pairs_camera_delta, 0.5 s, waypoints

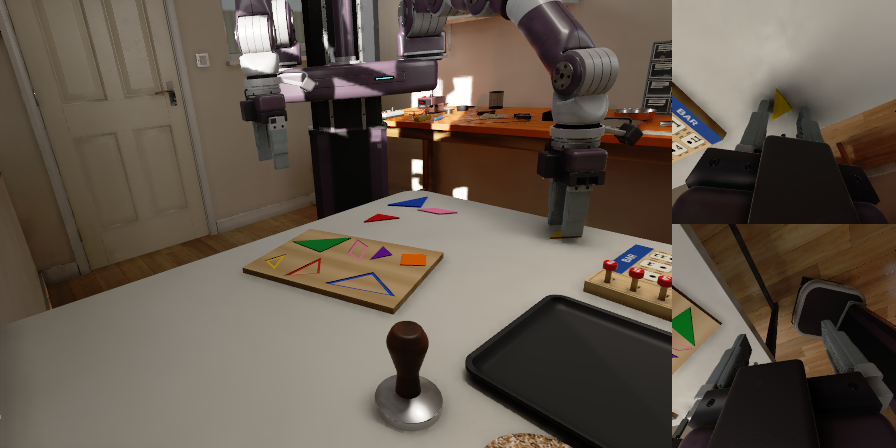R -126 -132 824, 8 93 35, -44 -29 85, 94. L 364 -2 655, 8 93 35, 5 -35 94, 38. Camera 277, -8 -93 -35

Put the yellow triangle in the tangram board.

R: position x=-1 y=+0 z=+0 rotation rx=-0.3 ry=-0.5 rz=+0.1 | L: position x=-2 y=+6 z=+1 rotation rx=-0.1 ry=-0.1 rz=-0.1 grip=-8
